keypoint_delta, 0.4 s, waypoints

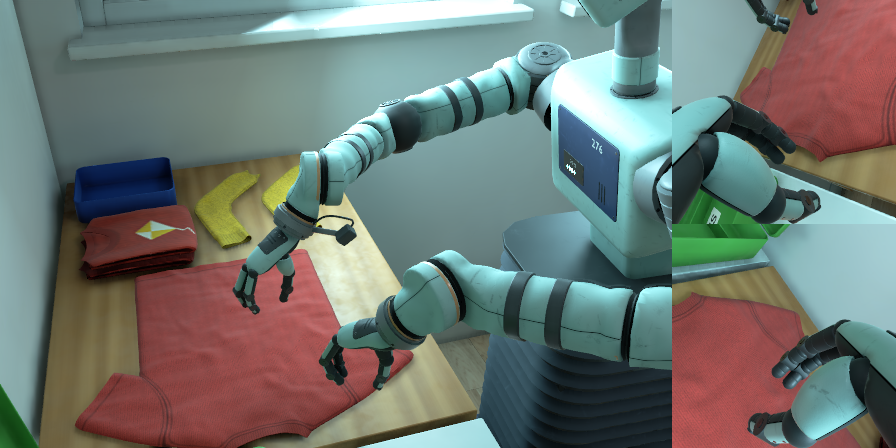R -101 627 782, 0 100 0, -88 0 -48, 34, tips 13 16 104, 18 63 106, 3 63 105. L 30 629 626, 0 100 0, 95 0 -33, 36, tips 13 -15 105, 18 -63 105, 3 -63 105. Base. Camera 1536, 0 53 85, 100 0 0

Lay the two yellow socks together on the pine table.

R499500501497500498505500503t500500500i500500500m500500500 L500500502495499500504499497t500500499i500500500m500500500 B549463362
